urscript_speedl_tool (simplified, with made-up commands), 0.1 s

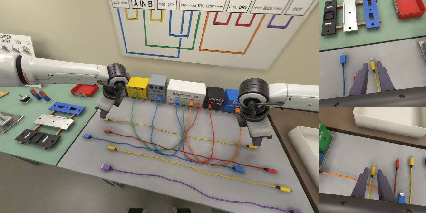R 376 434 218, 50 86 -8, -16 0 -99, 25. L -261 441 353, -49 87 11, 21 0 98, 25. Base. Head 0 48. Camera 499, 0 74 67, 100 0 0

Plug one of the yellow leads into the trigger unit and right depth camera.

right: speedl(in_tool([0.005, 0.004, 0.029, -0.08, 0.01, 0.13]), a=5)
right: rq_move(206)
left: speedl(in_tool([0.002, 0.001, 0.006, 0.00, 0.00, 0.00]), a=5)
left: rq_move(205)
set_base([0.000, 0.000, 0.00])
set_head([0.00, 0.00])
